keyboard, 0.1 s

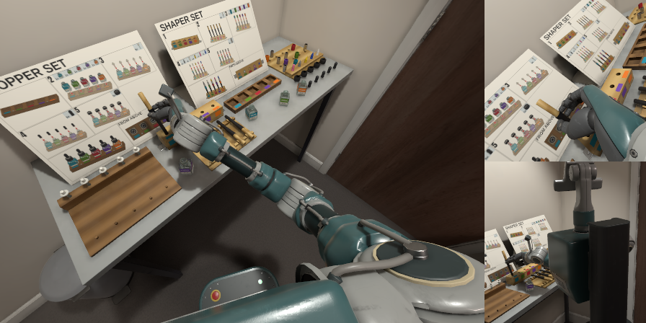R -270 408 452, -92 33 22, 28 14 95, 13, tips 15 33 124, 23 61 125, 6 61 125, -10 41 59, -22 41 54. Base. Camera 533, 0 83 55, 100 0 0

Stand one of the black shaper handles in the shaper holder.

> a2 f2 w2 x13
